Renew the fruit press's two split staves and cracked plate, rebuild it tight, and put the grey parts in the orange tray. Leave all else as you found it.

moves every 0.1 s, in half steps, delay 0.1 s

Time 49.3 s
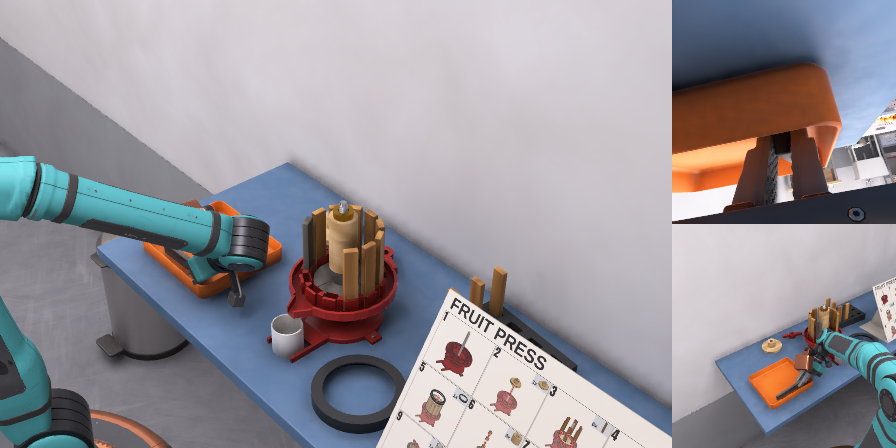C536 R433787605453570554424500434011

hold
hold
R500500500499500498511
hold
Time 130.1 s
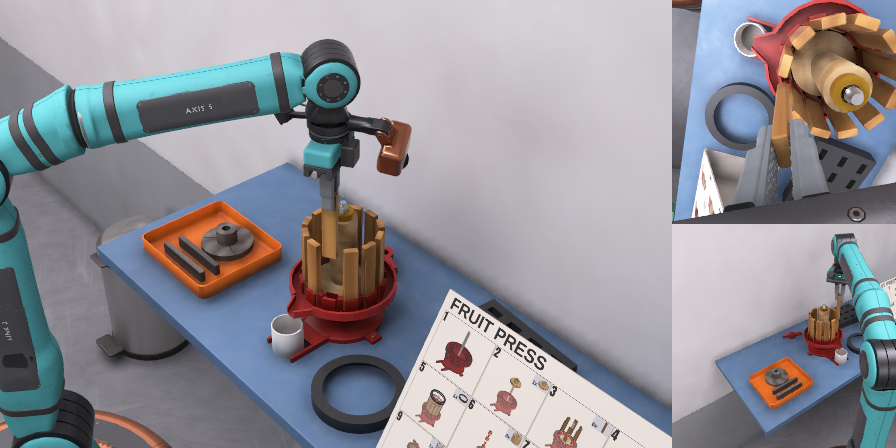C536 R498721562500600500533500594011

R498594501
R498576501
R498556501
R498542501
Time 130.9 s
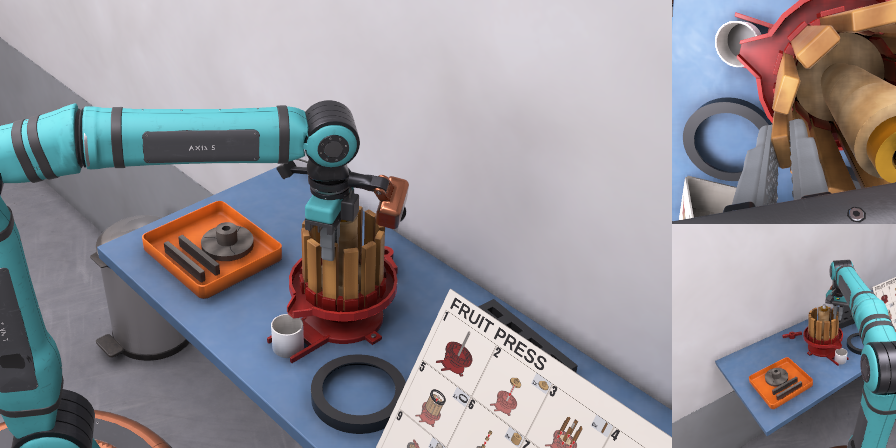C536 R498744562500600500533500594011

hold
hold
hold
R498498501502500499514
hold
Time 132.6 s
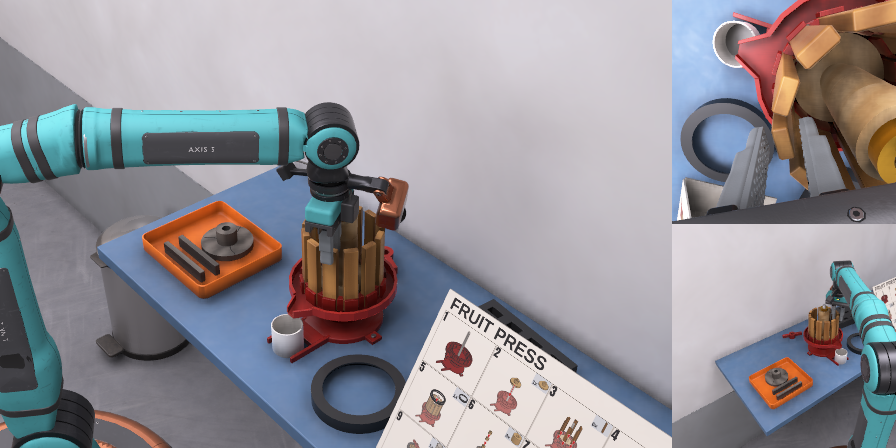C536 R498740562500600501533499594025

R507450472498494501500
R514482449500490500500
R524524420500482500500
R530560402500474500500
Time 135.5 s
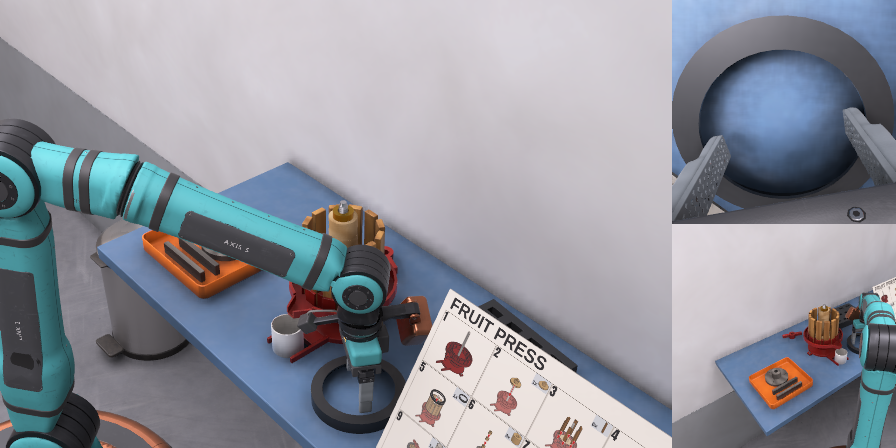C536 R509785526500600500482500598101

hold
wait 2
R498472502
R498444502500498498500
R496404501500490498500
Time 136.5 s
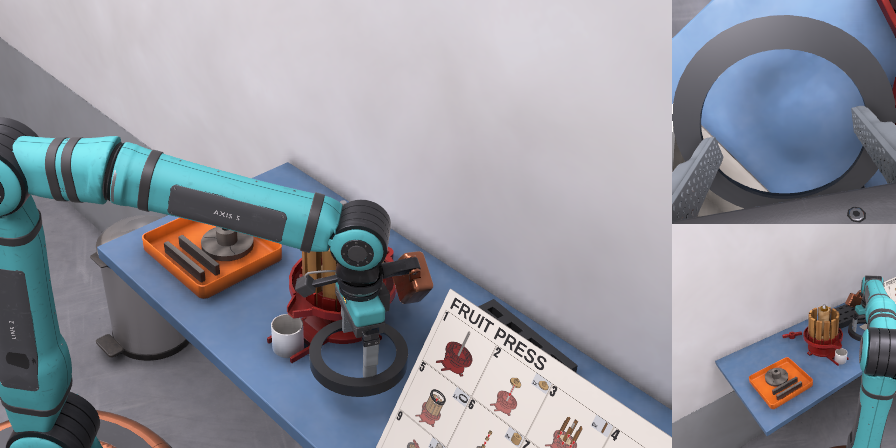C536 R509757527500600500466500594100

R491356535500454500500
R489364554500450500500
R486372572500448500500
R485384593500446500500
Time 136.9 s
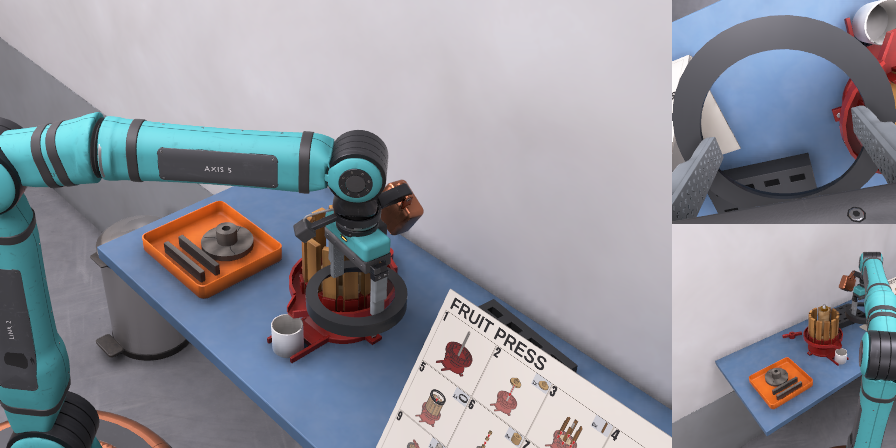C536 R508732535500600500438500579100

R484398607500446500500
R484420622500450500500
R486444631500452500500
R486476631500458500500
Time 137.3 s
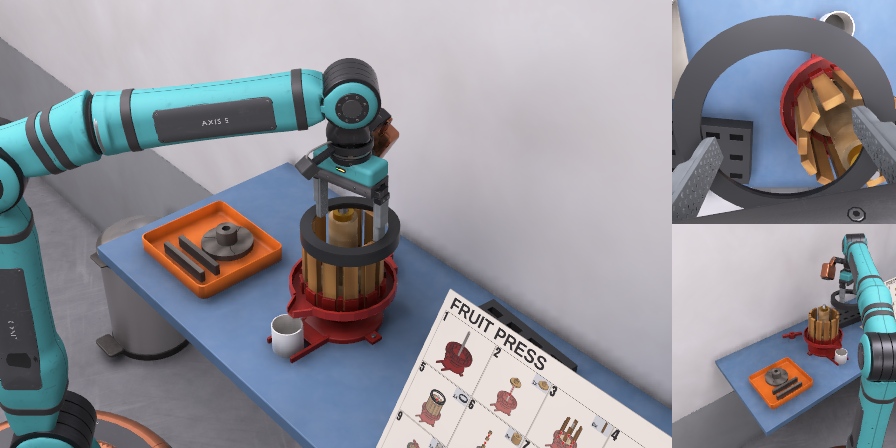C536 R505717557501600499416501554100

R487508620501464502500
R490544597501474502500
R492568571501480502500
R495576539502488499500
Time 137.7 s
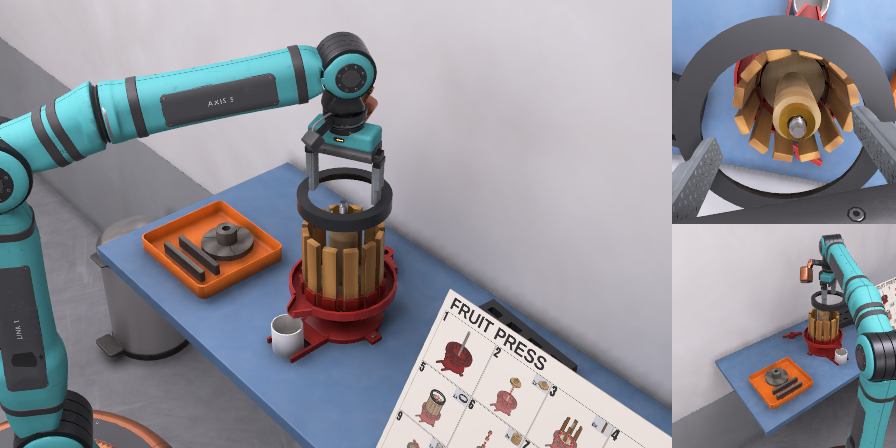C536 R504722576500600499407500537100

R496566517502492499500
R497540503
hold
hold
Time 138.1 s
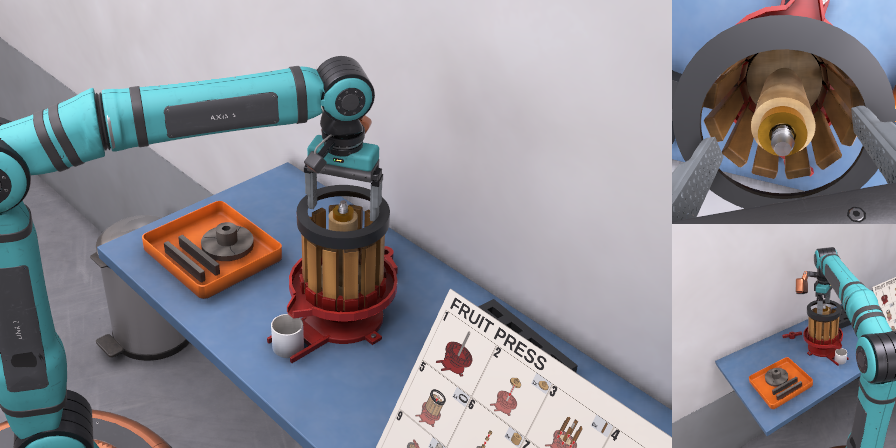C536 R503732578500600499406500533100

hold
R497506499
R499516498
R499524498
R500524500
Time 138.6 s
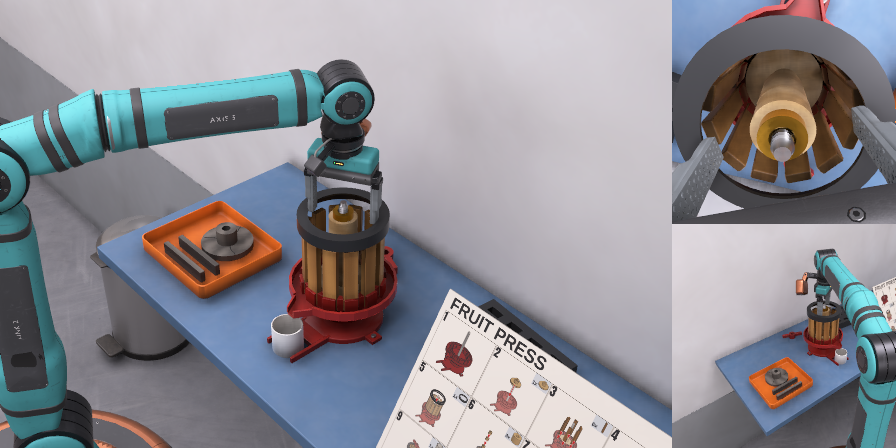C536 R503734578500600500406500533100

R498524501
R498520501
R497512499
hold
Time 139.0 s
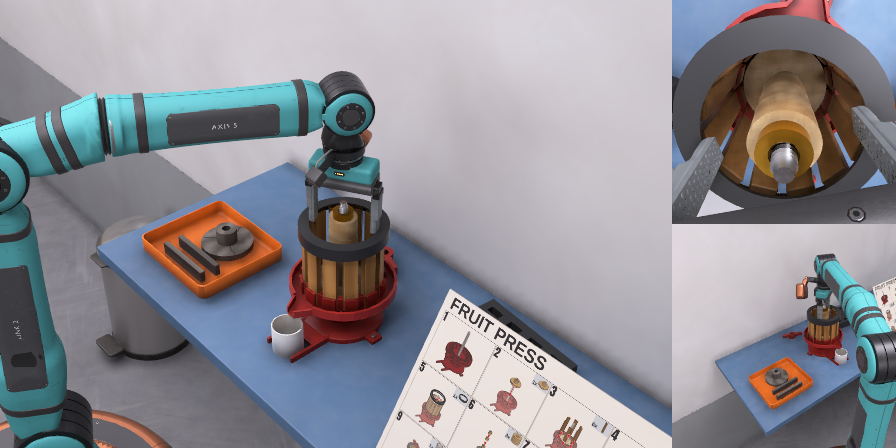C536 R504739578500600500406500533100

hold
hold
R498496501500500500490
R498496501500500500490
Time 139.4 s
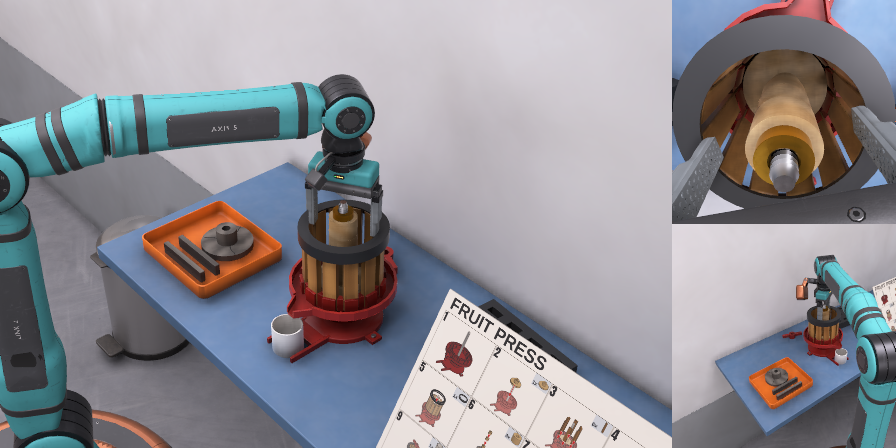C536 R503739578500600500406500533090

hold
hold
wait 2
R497498499500500500497
hold
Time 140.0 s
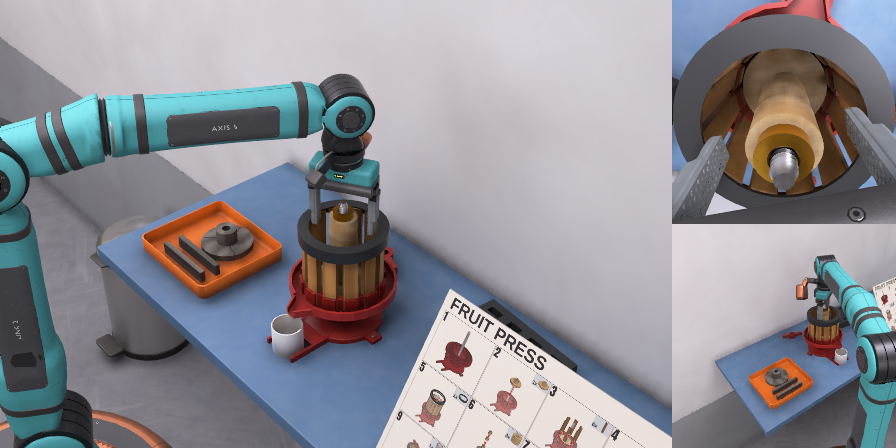C536 R503739578500600500406500533090

R497500497
hold
hold
hold
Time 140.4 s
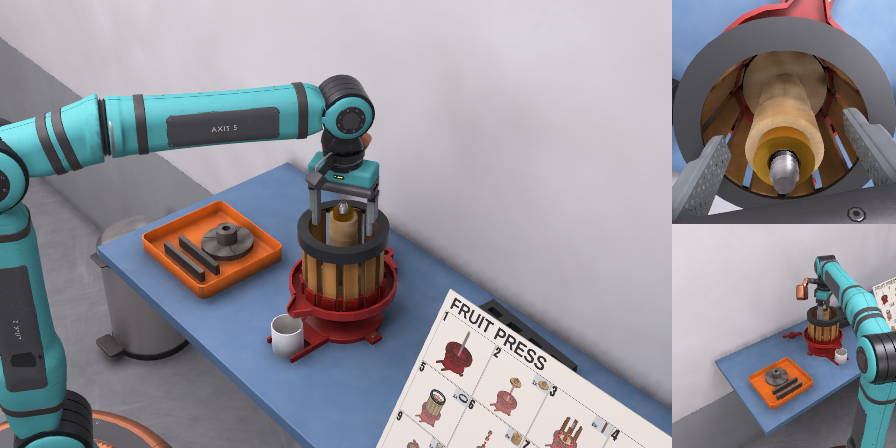C536 R503739577500600500406500533087

hold
hold
R498474501
R499454504
R507444519
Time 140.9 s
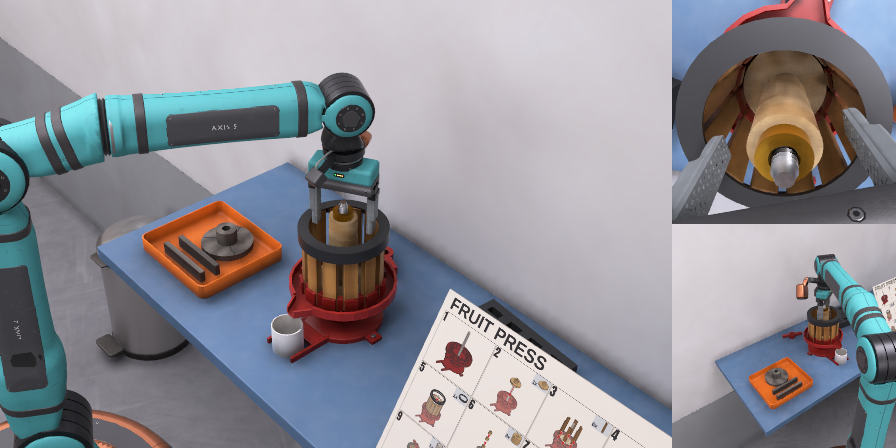C536 R503735577500600500406500533087

R518454538
R536478570
R549504597500498500500
R557538613500486500500
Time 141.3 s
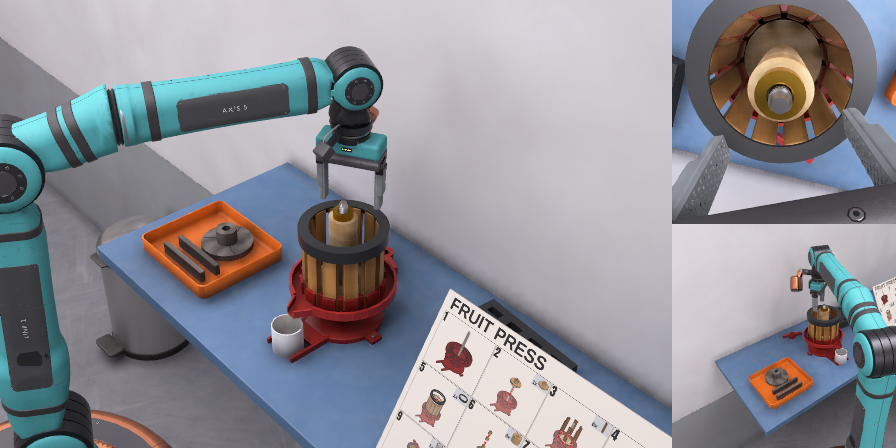C536 R509731589500600499406500533087

R555564614500472500500
R550588601500458500500
R543602590502448499463
R535618573502440500500
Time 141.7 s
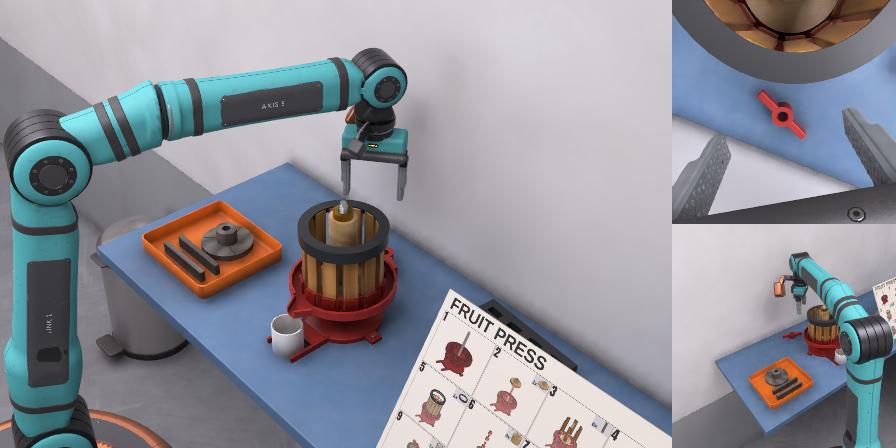C536 R519745608500600499401500510086

R529628559502440500500
R520632542502446500500
R512626527502456500500
R504604513502470500500
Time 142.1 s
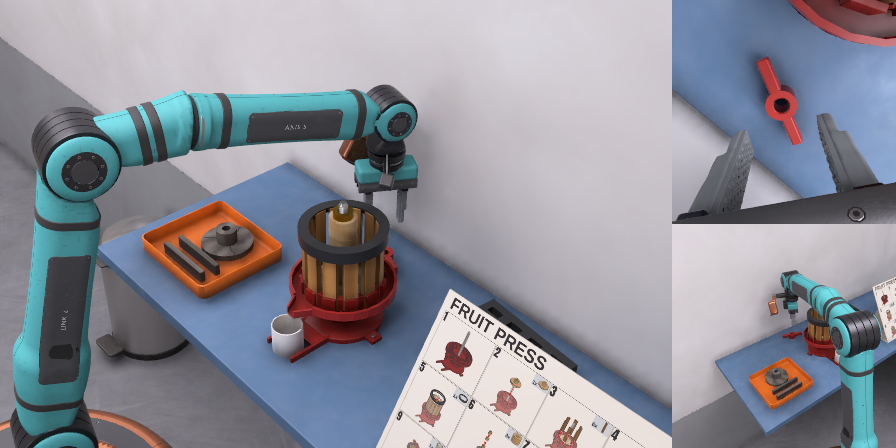C536 R524770617500600499403499475050

R501576504500484498500
R500540500501494498500
hold
R498500499
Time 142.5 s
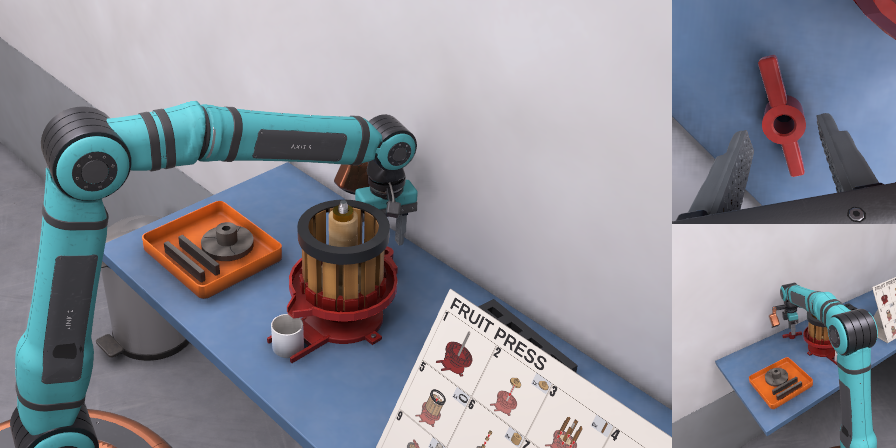C536 R524780618500600500405500468050

hold
hold
R498520499
R498540499
R498548499501500503500
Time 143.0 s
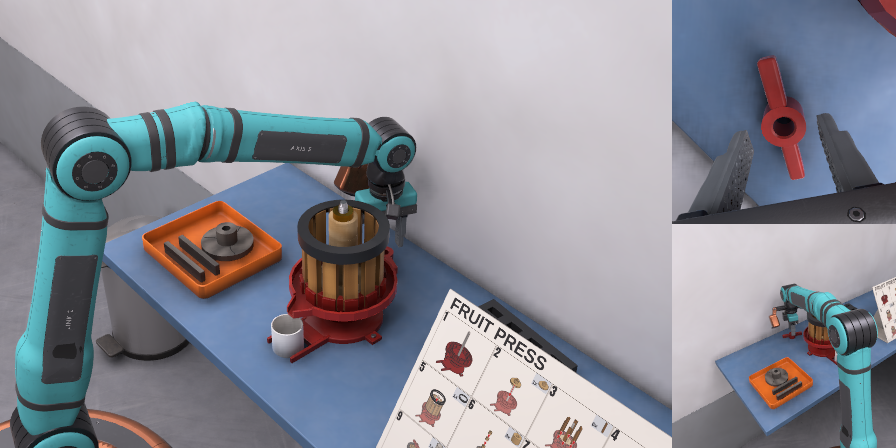C536 R524784618500600500405500468050

R500538500
R498520499
R498508499
hold
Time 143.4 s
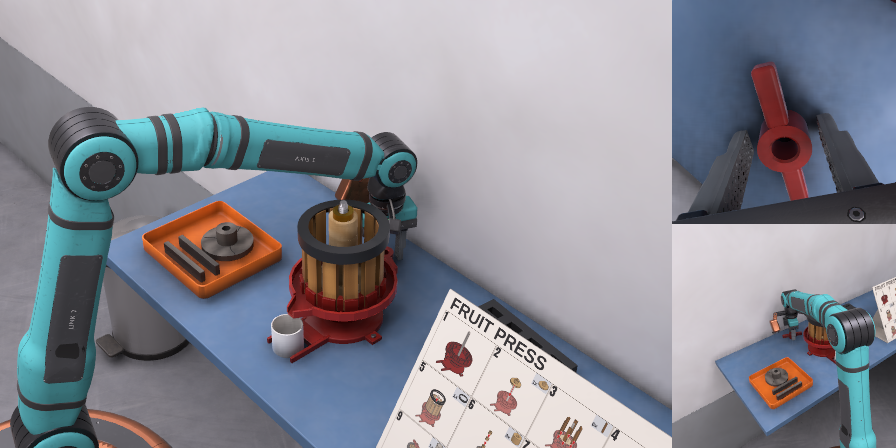C536 R524789618499600500405499468050

hold
R498496499501500498460
R498496499501500498460
R498496499500500500460
R499498497500500500490
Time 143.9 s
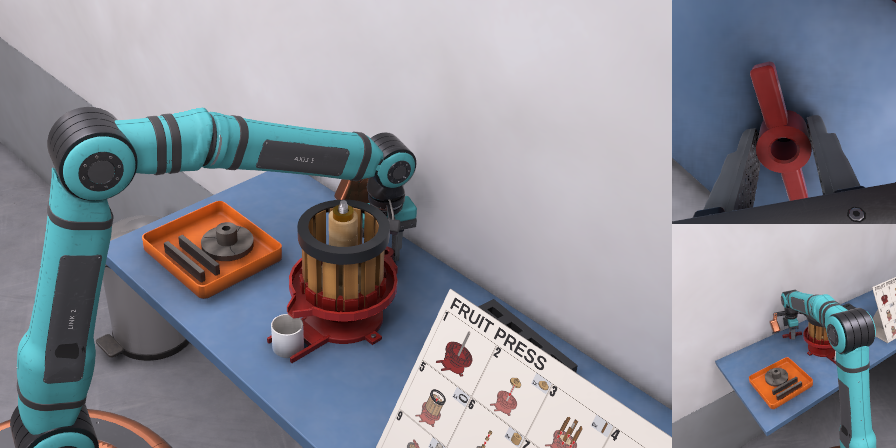C536 R524789618500600500405500468034

R499498497500500500490
R499498497500500500490
hold
hold
hold
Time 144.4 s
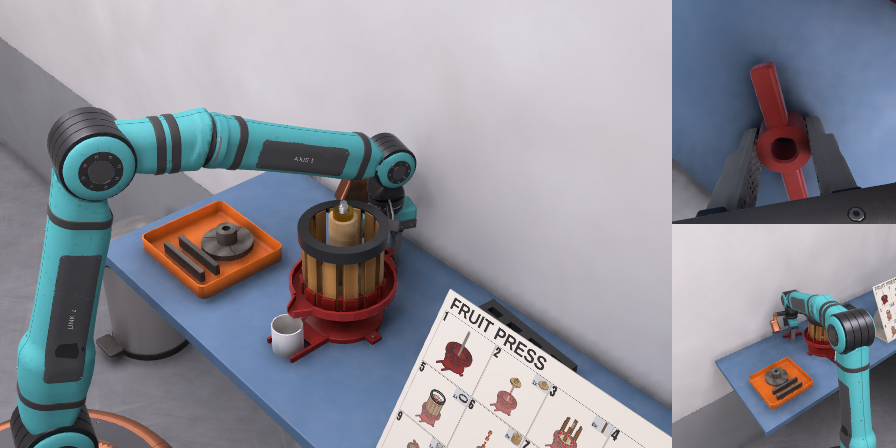C536 R524789618499600500405500468034

hold
R500472500
R498444499
R497404497
R494376494
R492358487
